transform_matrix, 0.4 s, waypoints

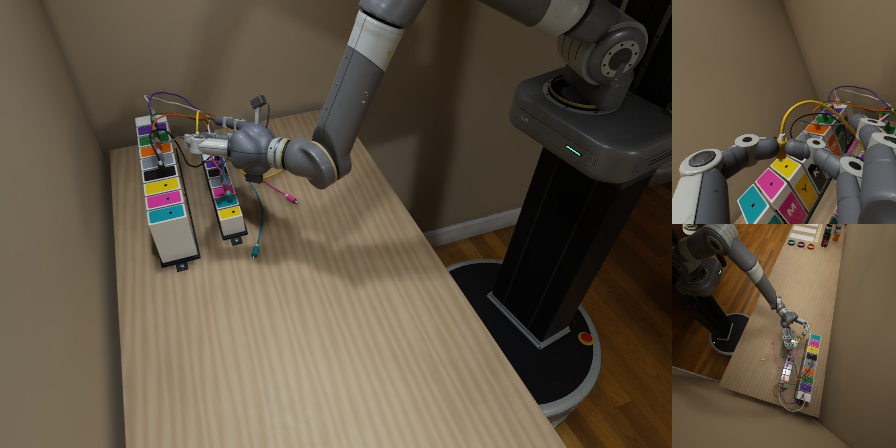R 758 -335 232, 64 -77 -6, -70 -54 -47, 5, tips 0 -18 157, 30 95 176, 0 10 159, -30 95 176. Base. Camera 929 532 813, -35 -62 -70, -87 50 0
matrix: -0.330 -0.696 0.638 0.758 -0.341 -0.542 -0.768 -0.335 0.880 -0.471 -0.058 0.232; gripper: 0.005; thumb: 0.000 -0.018 0.157; index: 0.030 0.095 0.176; middle: 0.000 0.010 0.159; ring: -0.030 0.095 0.176
base: 0.000 0.000 0.000

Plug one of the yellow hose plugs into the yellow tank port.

matrix: -0.113 -0.765 0.634 0.800 -0.157 -0.616 -0.772 -0.354 0.981 -0.187 -0.051 0.209; gripper: 0.000; thumb: 0.000 0.002 0.144; middle: 0.000 -0.021 0.135
